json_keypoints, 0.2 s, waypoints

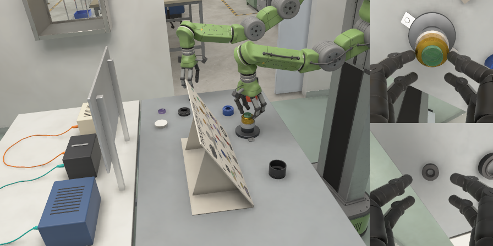R 638 -246 943, 0 0 -100, 59 81 0, 53, tips 18 -34 147, 18 35 147, -18 35 147, -18 -35 146. L 489 117 943, -10 -5 -99, 43 -90 0, 42, tips 18 29 147, 18 -29 147, -18 -29 146, -18 29 147. Base. Camera 983 1182 1625, -17 -83 -53, -96 25 -8
{"right": {"points": [638.2, -246.8, 1062.7, 616.7, -275.6, 942.6, 659.6, -217.0, 942.8], "thumb": [18.4, -34.1, 146.6], "index": [18.4, 34.5, 146.7], "middle": [-18.4, 34.9, 146.5], "ring": [-18.4, -34.5, 146.5]}, "left": {"points": [501.6, 122.8, 1062.6, 502.6, 89.0, 943.3, 475.6, 145.0, 943.4], "thumb": [18.5, 29.2, 146.6], "index": [18.4, -29.0, 146.8], "middle": [-18.4, -28.7, 146.3], "ring": [-18.4, 28.7, 146.7]}, "base": [0.0, 0.0, 0.000]}

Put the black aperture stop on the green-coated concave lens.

{"right": {"points": [645.8, -253.5, 1044.7, 624.5, -282.3, 924.7, 667.1, -224.0, 924.8], "thumb": [18.4, -34.4, 146.6], "index": [18.4, 34.2, 146.7], "middle": [-18.4, 35.1, 146.5], "ring": [-18.4, -34.7, 146.4]}, "left": {"points": [500.6, 122.8, 1069.9, 501.5, 89.1, 950.7, 474.7, 144.9, 950.8], "thumb": [18.5, 29.0, 146.5], "index": [18.4, -29.4, 146.8], "middle": [-18.4, -28.7, 146.1], "ring": [-18.4, 28.5, 146.4]}, "base": [-0.2, 0.1, 0.000]}
